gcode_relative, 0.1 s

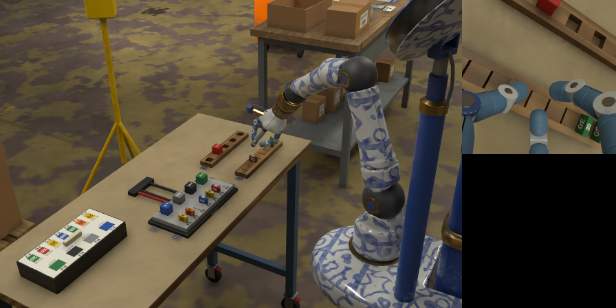R 553 -197 85, 56 0 -83, 0 -100 0, 24, tips 0 -20 146, 17 10 147, -18 10 147. Base. Camera -268 1288 1023, 46 -73 -50, -86 -51 -3

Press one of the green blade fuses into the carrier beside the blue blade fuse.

G91 G1 X-0.5 Y-22.0 Z-0.8 A0.0 B0.0 C0.0 S24.3
